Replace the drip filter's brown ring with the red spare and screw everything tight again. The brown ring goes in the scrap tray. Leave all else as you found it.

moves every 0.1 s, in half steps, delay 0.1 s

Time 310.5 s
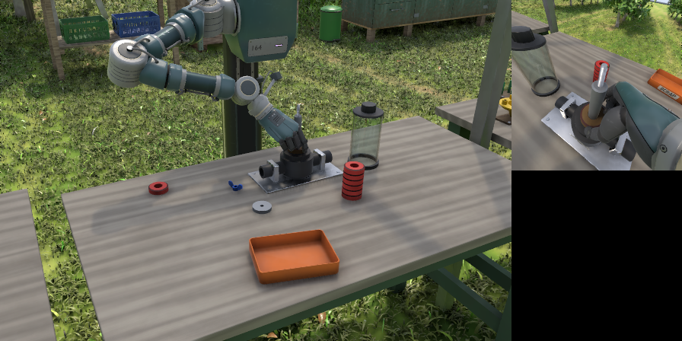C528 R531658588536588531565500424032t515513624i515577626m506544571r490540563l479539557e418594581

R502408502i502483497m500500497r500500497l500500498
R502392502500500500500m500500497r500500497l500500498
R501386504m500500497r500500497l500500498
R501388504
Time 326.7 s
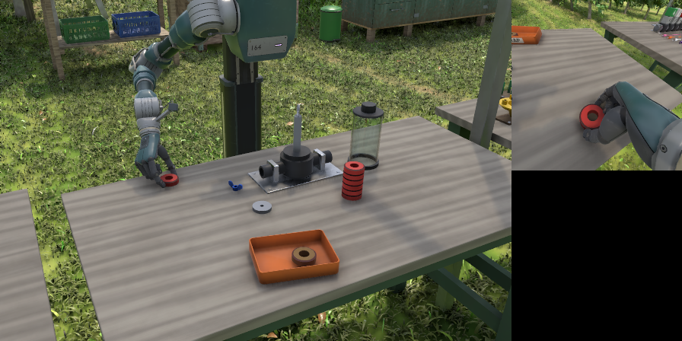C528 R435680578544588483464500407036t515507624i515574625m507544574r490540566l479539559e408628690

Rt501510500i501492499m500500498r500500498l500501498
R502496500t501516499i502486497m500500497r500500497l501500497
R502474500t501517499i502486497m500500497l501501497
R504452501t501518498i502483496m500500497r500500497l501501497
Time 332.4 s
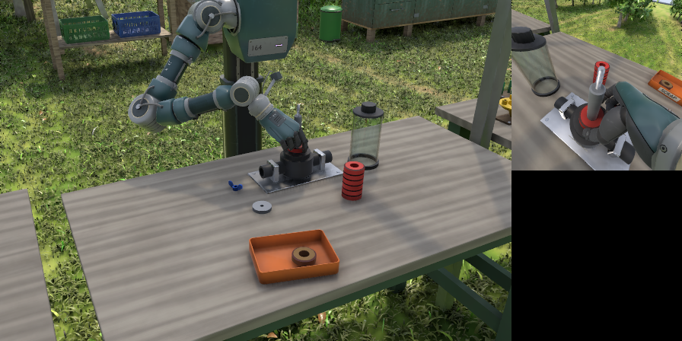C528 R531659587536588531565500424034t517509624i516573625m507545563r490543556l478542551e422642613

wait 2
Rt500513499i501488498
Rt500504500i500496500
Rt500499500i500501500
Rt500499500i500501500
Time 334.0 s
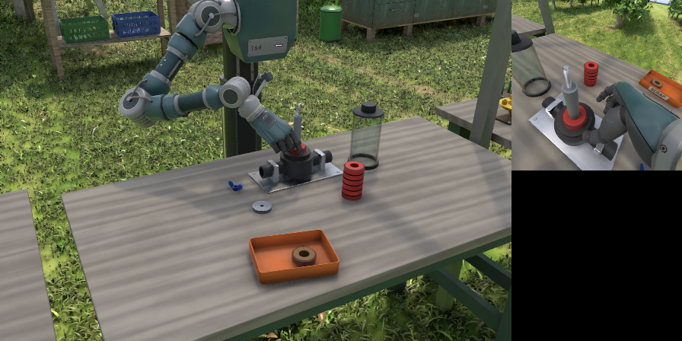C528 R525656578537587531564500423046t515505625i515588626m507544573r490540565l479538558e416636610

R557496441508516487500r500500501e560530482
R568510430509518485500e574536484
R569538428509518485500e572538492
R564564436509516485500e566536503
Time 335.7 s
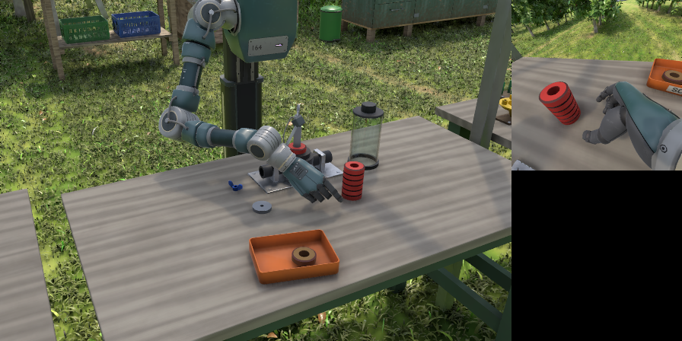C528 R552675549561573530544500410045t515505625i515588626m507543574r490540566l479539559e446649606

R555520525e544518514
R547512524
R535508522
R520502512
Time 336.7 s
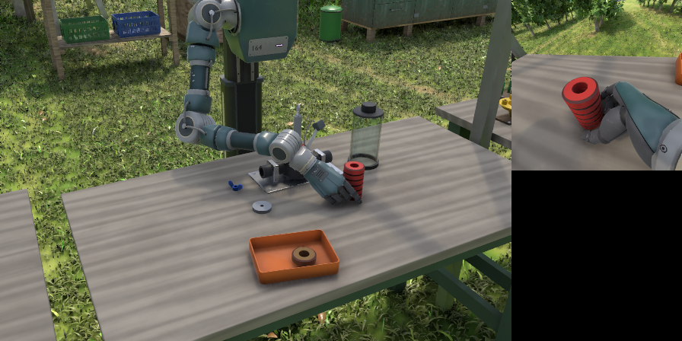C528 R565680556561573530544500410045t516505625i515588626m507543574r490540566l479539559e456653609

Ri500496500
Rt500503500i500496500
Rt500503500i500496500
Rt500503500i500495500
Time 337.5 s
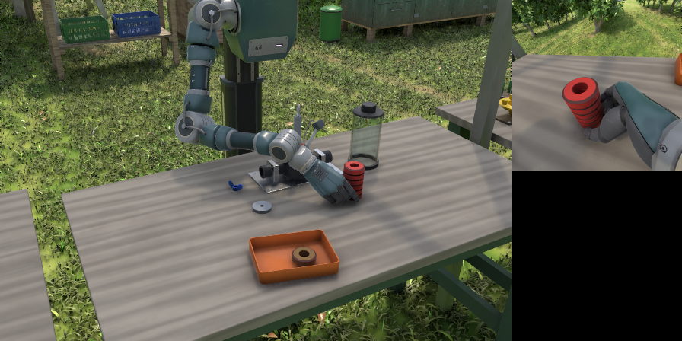C528 R565680556561573530544500410034t515511625i515577626m507543574r490540566l479539559e456653609

Rt501512499i502488498m500500498r500500498l500501499
Rt501523497i502481496m500500497r500500497l501500497
Rt502525496i503479495m500500497
Rt502526495i503477494m500500497r500500497l501501497
R502496502500500498500t502526495i503476494m500500497r500500497l501500497
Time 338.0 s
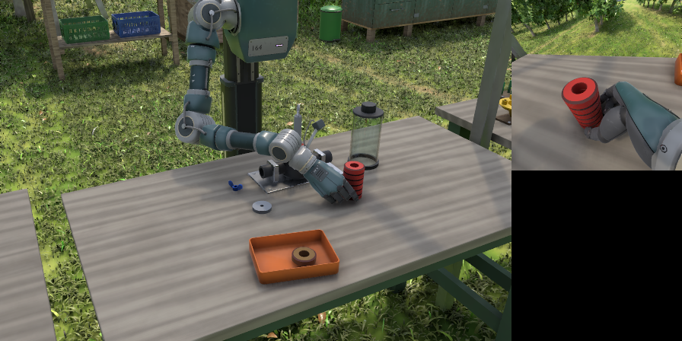C528 R565680556561573530544500410031t515513625i515574626m507544572r490540564l479539557e456653609

R500492502501500494500m500500497
R500486502503500494500m500500497r500500497l500500498
R500482502503500494500
R502486502m500500497r500501497l500501498
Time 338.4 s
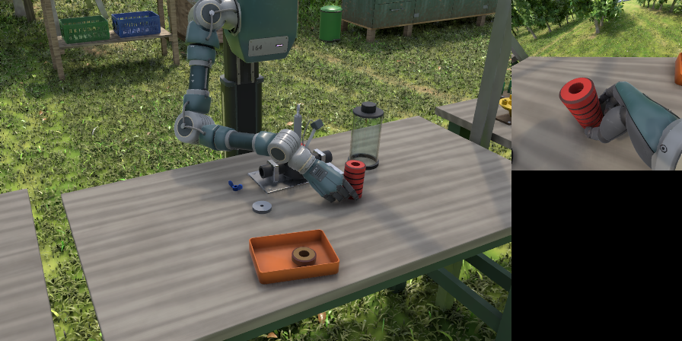C528 R565679556563571531544500410030t514514624i515574626m507544568r490540561l479539554e456653609

R500494502
Rm500500497r500501498
hold
R502494502m500501498r499501498l500501499
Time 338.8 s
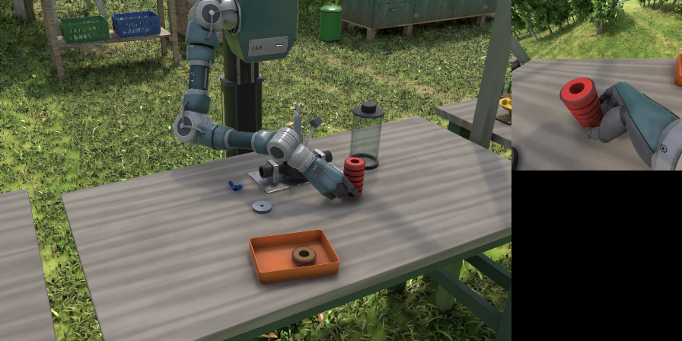C528 R565677556564570532544500410030t514514624i515575626m507544565r490541558l479540552e455653609

R500474502
R497454504
R490444509500498498500t503525495r500502499l500501500
R482444513e483494495
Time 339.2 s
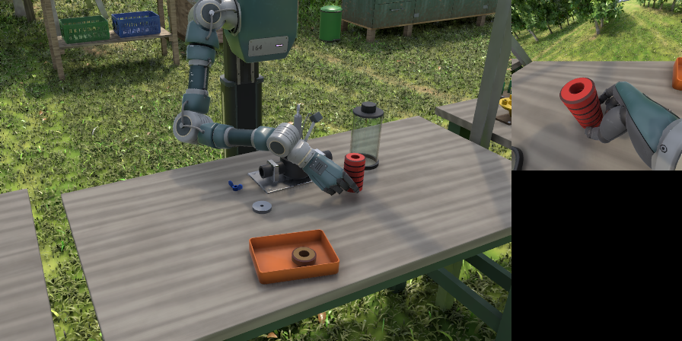C528 R565672556564570532544500410031t514514624i515575626m507545563r490542556l479541551e455652608

R468440519500496500500e474494498
R459434526500496500500
R455428527500494500500
R453426527
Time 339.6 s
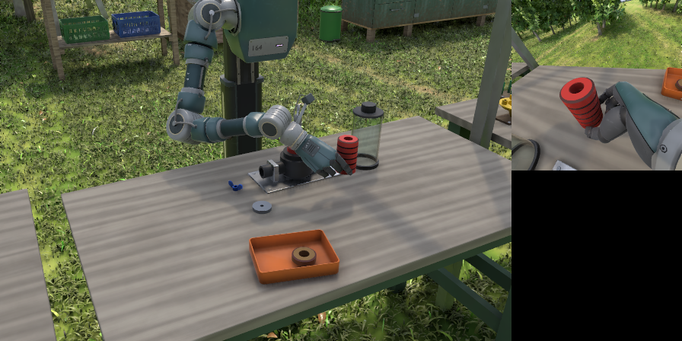C528 R558659559564569533546500411031t514514624i515575626m507545563r490543556l478542551e449651607

R453426525502494500500
R453426527502494500500e462478487
R453426527500494500500
R455426529500494500500
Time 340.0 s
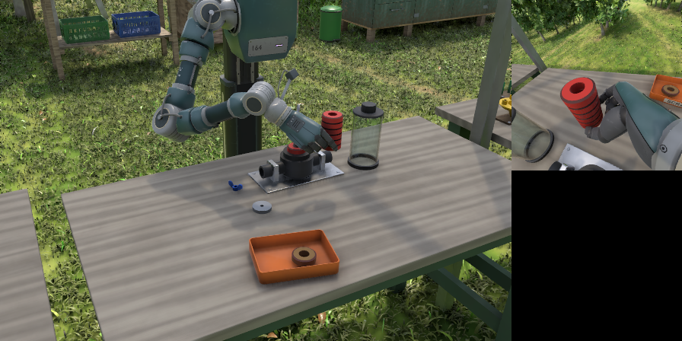C528 R548644564563569536549500413031t515514624i515575626m507545563r490543556l478542551e440646605

R453426529500494500500
R451430528500494500500
R448438530500494500500e458474497
R446450532500494500500
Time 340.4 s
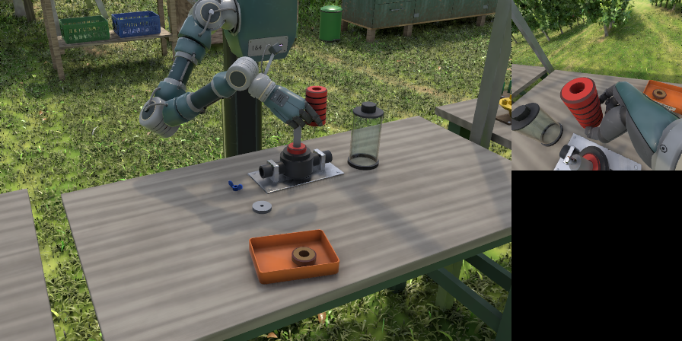C528 R539630569562569537552500414031t514514624i515575626m507545563r490543556l478542551e431640602

R455464527502494500500
R466474521
R484486511500498500500
hold
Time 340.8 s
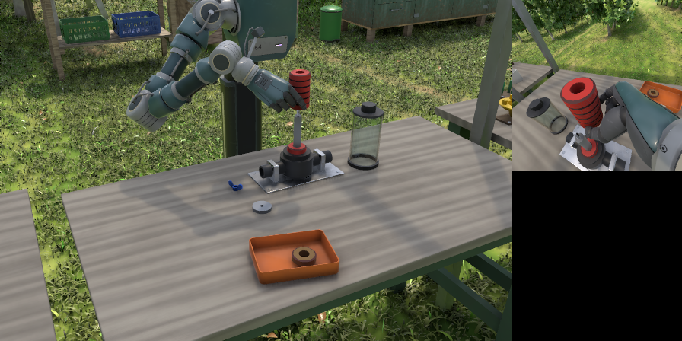C528 R527620575560569540555500416031t514514624i515575626m507545563r490543556l478542551e423635603

hold
R506500523
R509500544
R508500550
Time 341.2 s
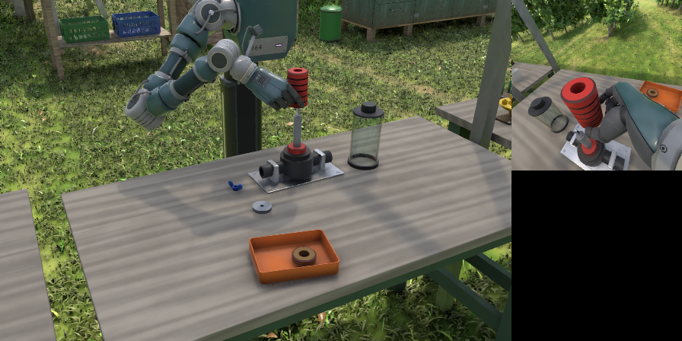C528 R527620576560569540555500417031t515514624i515575626m507545563r490543556l478542551e422635603

R507502544
R507510532
R507518519
R504528511e494516525
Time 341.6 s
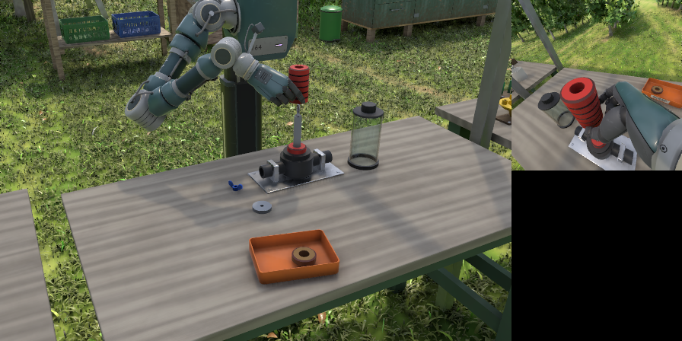C528 R528621585560569540555500417031t515514624i515575626m507545563r490543556l478542551e421637606

R501534504e491516529
R500536502
R500532502
R502518502
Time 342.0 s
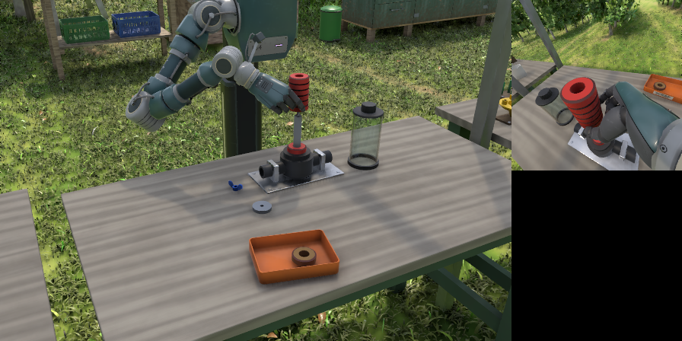C528 R529628586560569540555500417031t515514624i515575626m507545563r490543556l478542551e420640611

hold
hold
Rt504525495
hold
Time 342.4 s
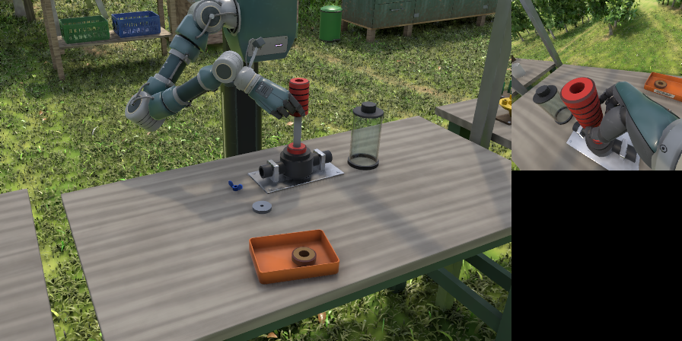C528 R529630586560569540555500417031t515514624i515575626m507545563r490543556l478542551e420640613

R500500502
R501504504
R501506504
R502508502
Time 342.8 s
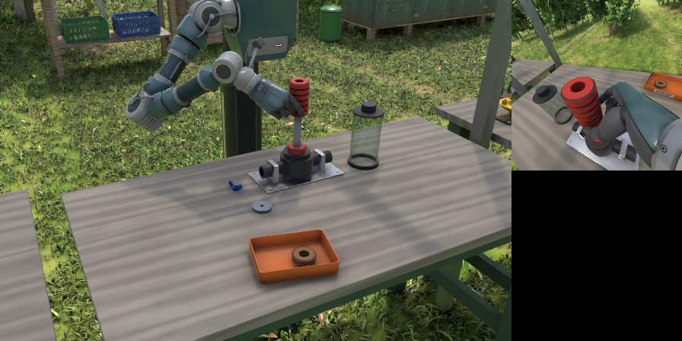C528 R529631586560569540555500417031t516514624i515575626m507545563r490543556l478542551e419640613

R502510502
R502512502
R502518502
R500526502
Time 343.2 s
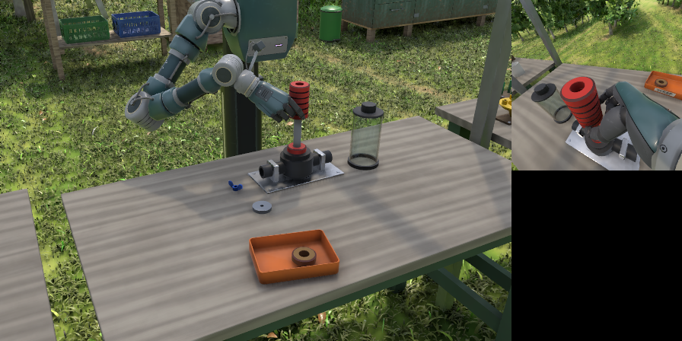C528 R529633586560569540555500417031t516514624i515575626m507545563r490543556l478542551e419641614

R500532502
R502532502t501524495
R502532502
R502530502
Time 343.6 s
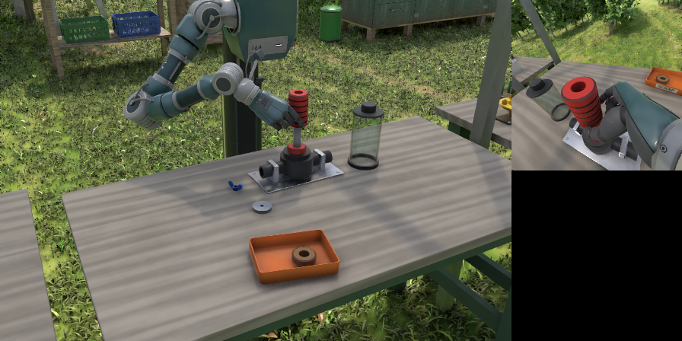C528 R529640586560569540555500417031t516514624i515575626m507545563r490543556l478542551e418642618

R500530502e496508522
R500532502
R502532502
R502530502
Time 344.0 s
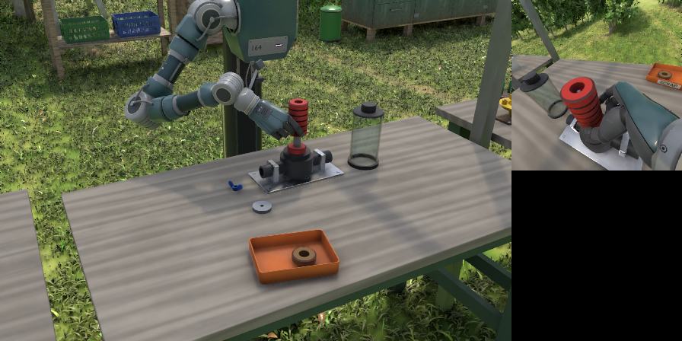C528 R529647586560569540555500417031t515514624i515575626m507545563r490543556l478542551e417643622

R502530502
R502528502
R500526502
R500520502
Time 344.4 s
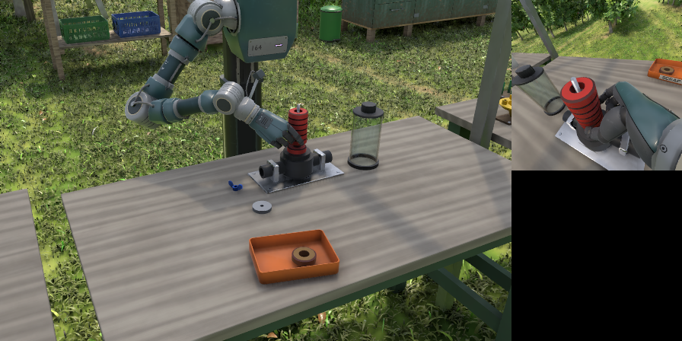C528 R529653586560569540555500417031t515514624i515575626m507545563r490543556l478542551e417644625

hold
hold
R502502500t502519498i502481496
Rt500506499i500494499
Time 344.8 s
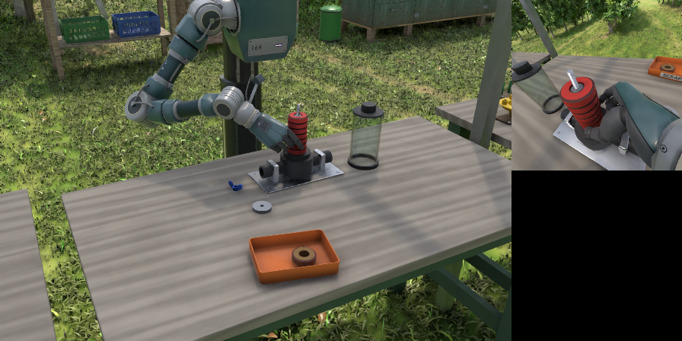C528 R529656586560569540555500417031t515514624i515575626m507545563r490543556l478542551e416644626

Rt500499500i500501500
Ri500502500
Rt499499500i500502500
Rt499498500i500502500
Rt499495500i500507500m500500502r500499501l500499501
R498498502t500491500i500511500m500499506r500499502l500500503
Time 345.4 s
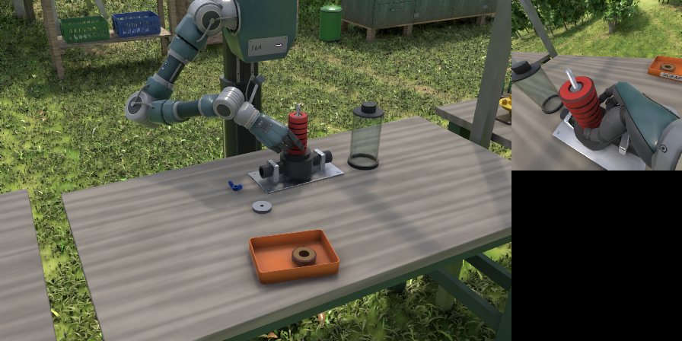C528 R529656586560569540555500417035t515511624i515577626m507545563r490543556l478542551e416644626

R476492486t500495500r500498506l500499503
R455486468t500499500m500500506r500499504l501498506
R440486449497506504500m500500506r500498506e459460493
R436490434496514510500t500501500r500499505l500500503
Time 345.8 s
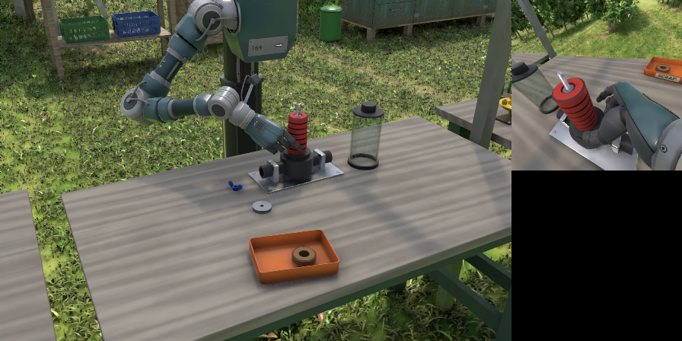C528 R524655583560569540555500417046t515505624i515588626m507544569r490541561l478540555e412640625

R439500419493524515500l500500502
R441510405490530521500
R444526401490534523500m500500501r500500501
R447540406492534523500l501500501e512508490
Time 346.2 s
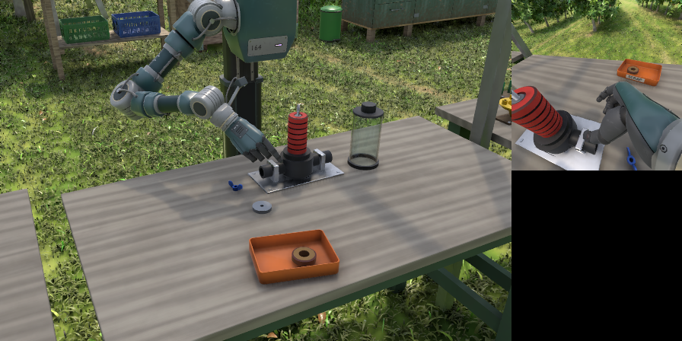C528 R510655565558577528542501409045t515505624i515588626m507544573r490540565l478540559e407635623

R451550417492530521500e519516495
R457550428493526519500
R469542444494520513500
R480530462494514509500
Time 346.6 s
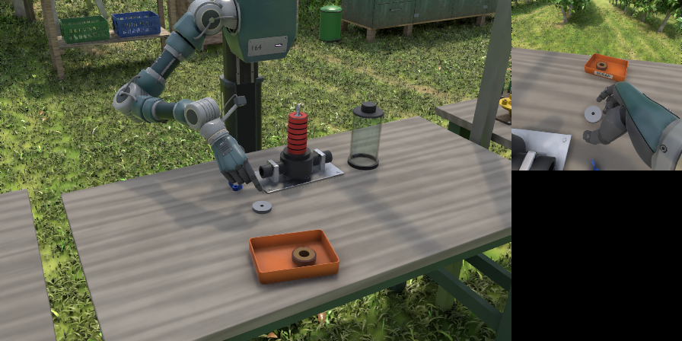C528 R499665546550586512521501402045t515505624i515588626m507544574r490540566l479539559e410637621

R491516482497508506500
hold
hold
hold
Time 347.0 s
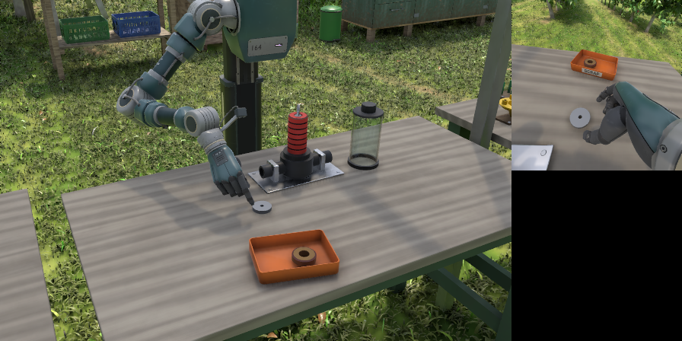C528 R496670540547588507514500401045t515505624i515588626m507544574r490540566l479540559e412638620

R502500502
R504502503
R518512503
R530526505
R534532506
